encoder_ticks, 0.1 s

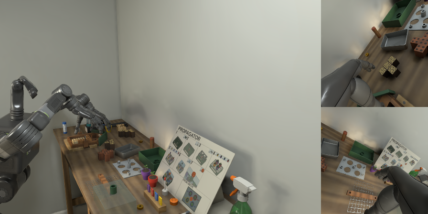R joints 132 45 -81 114 -88 94 -115, 437 -138 264, 0 0 -100, 99 10 0, 96, tips 15 -12 123, 21 106 124, 4 106 125, -13 107 122, -28 104 102. L joints 131 80 -104 129 79 -76 47, 427 312 118, -1 2 -100, -100 6 1, 96, tips 15 11 123, 24 -105 124, 6 -106 125, -10 -40 66, -21 -39 60. Torso joints 194. Base. Camera 689 -1455 713, 8 97 -25, 100 -8 -1
3545,2554,1131,3346,1043,3116,737,96,15,-12,123,21,106,124,4,106,125,-13,107,122,-28,104,102,3541,2958,865,3516,2945,1184,2580,96,15,11,123,24,-105,124,6,-106,125,-10,-40,66,-21,-39,60,194,0,0,2048

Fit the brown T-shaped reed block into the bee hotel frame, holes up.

3546,2554,1132,3345,1043,3117,737,96,15,-12,123,21,106,124,4,106,125,-13,107,122,-28,104,102,3560,2831,820,3511,2865,1053,2936,96,15,12,123,24,-105,125,6,-106,125,-10,-40,66,-21,-39,60,193,0,0,2048
